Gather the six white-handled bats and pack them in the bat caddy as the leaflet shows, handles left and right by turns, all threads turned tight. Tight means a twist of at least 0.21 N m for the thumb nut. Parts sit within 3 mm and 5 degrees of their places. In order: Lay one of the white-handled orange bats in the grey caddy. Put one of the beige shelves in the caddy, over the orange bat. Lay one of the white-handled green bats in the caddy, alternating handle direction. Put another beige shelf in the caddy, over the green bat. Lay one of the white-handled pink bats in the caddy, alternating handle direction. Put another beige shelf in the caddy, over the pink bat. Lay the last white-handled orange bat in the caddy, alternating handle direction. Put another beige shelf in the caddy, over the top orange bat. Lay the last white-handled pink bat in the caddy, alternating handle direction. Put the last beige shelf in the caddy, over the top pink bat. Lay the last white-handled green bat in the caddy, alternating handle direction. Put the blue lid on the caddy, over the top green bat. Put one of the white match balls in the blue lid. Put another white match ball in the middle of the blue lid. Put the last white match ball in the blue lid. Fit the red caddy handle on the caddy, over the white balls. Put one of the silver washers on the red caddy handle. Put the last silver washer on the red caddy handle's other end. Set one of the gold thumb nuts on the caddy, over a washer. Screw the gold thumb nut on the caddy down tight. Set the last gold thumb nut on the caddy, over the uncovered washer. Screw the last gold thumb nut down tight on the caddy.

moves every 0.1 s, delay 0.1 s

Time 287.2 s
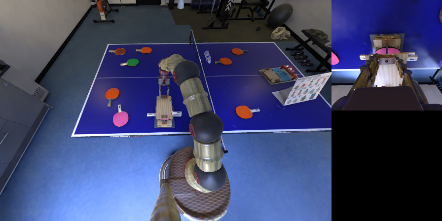C561 R496707404499595470600502503049e522584337 E497560

R502497499
hold
R501499499499500499500
R501501499
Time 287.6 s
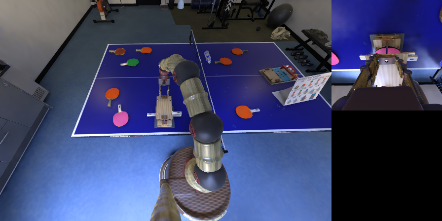C561 R496707404498595470600503503049e522584338 E497560

R500504499500500499500
R500505499500500499500
R501507498500500498500
R501509499
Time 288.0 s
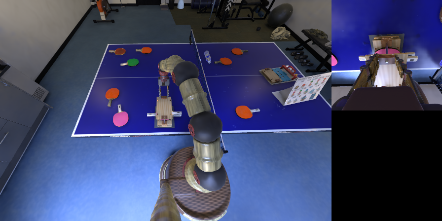C561 R496709404500595470600501503049e521586338 E497560

R501512499
R501514499
R501514499
R501514498
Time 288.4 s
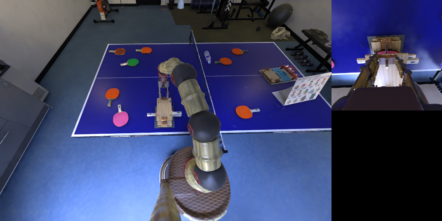C561 R496715404502595470600499503049e520590340 E497560

R501515498
R501515499
R501514499
R501515499
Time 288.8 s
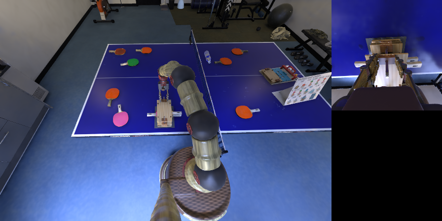C561 R496723404502595470600499503049e520594342 E497560

R501514499
R501514499
R501513498
R501510499
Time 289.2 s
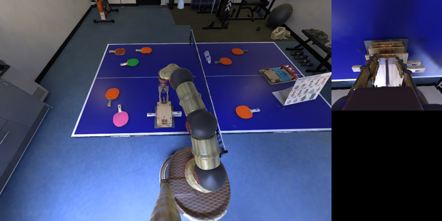C561 R496730404502595470600499503049e519599343 E497560

R501506499
R501504499
R501502499
R501501499
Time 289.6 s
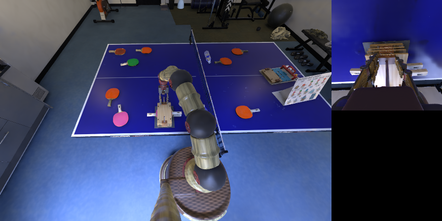C561 R496734404502595470600499503049e519602345 E497560

R501501499
hold
hold
R501500498501500500515
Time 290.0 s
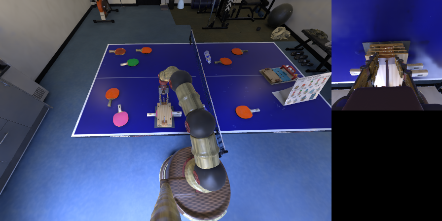C561 R496735404501595469600500503049e519603345 E497560

hold
hold
hold
hold
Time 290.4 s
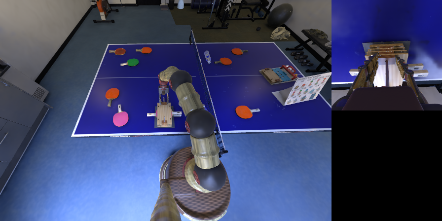C561 R496735404501595470600500503059e519603345 E497560

R501498499
R501497499
R501492501
R501485503
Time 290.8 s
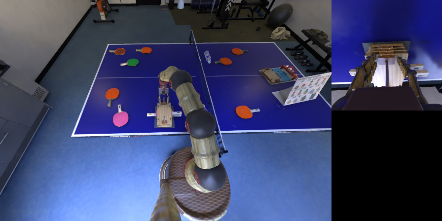C561 R496735404501595470600500503065e519603345 E497560

R501477504
R501472504
R501463502
R501455500
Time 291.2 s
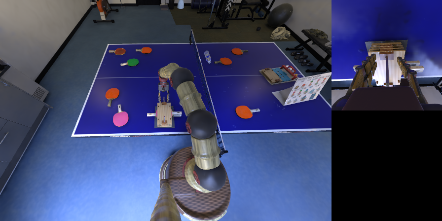C561 R496726406501596470600500503065e520598344 E497560

R501449499
R502446498
R502444499500501500500
R504446499500502500492
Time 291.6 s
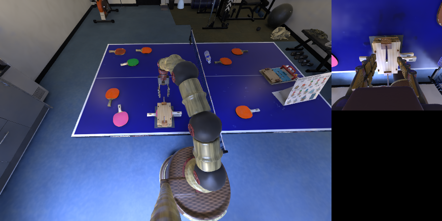C561 R496704406501596471600500503065e521586338 E497560

R511452497500505500500
R520458495501508500500
R531470493502513500500
R540481491503518499500
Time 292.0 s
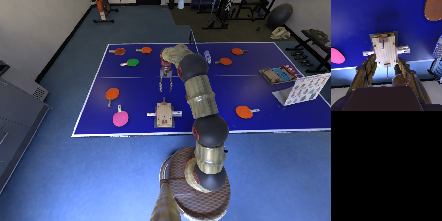C561 R502685405498596473600500494061e526573332 E497560

R547490489504521499500
R551494489505523499500
R552496489505524498500
R553497488505524497500
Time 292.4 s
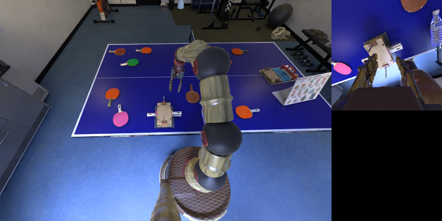C561 R521682401492598481592500462057e537563323 E497560

R553496488505523496500
R553496488504523496500
R553496489504524496500
R553497489504524496500
